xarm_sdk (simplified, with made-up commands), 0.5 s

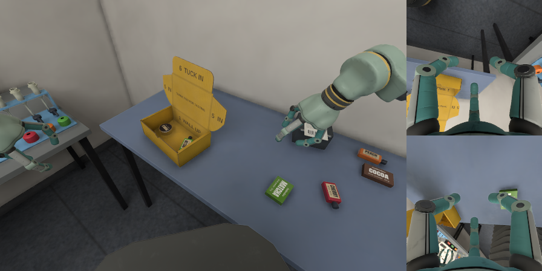R 449 -343 151, 29 24 -93, -95 22 -24, 61, tips 0 -38 146, 33 19 146, -33 19 147. L 502 340 151, 25 -19 -95, 5 98 -18, 67, tips 0 41 147, 36 -20 147, -36 -21 147. Base. Camera 106 -16 522, 72 -14 -68, -19 -98 0
right.set_servo_cartesian([448.7, -343.4, 150.8, -165.5, 16.8, -98.9])
right.set_gripper_position(362)
right.move_thumb(0.0, -38.0, 146.3)
right.move_index(33.2, 19.1, 146.4)
right.move_middle(-33.1, 19.5, 146.8)
left.set_servo_cartesian([502.2, 339.6, 151.1, -169.3, 15.0, 179.9])
left.set_gripper_position(400)
left.move_thumb(0.0, 41.4, 146.9)
left.move_index(36.1, -20.2, 146.6)
left.move_middle(-36.1, -20.7, 146.5)
base.move(0.0, 0.0, 0.0)

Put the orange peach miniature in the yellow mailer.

right.set_servo_cartesian([441.8, -428.8, 147.5, -169.3, 15.9, -117.4])
right.set_gripper_position(366)
right.move_thumb(0.0, -37.7, 146.2)
right.move_index(33.4, 19.6, 146.3)
right.move_middle(-33.0, 19.5, 146.9)
left.set_servo_cartesian([501.9, 339.4, 151.2, -169.2, 15.0, 179.9])
left.set_gripper_position(398)
left.move_thumb(0.0, 41.8, 147.0)
left.move_index(35.9, -20.2, 146.5)
left.move_middle(-36.2, -20.2, 146.5)
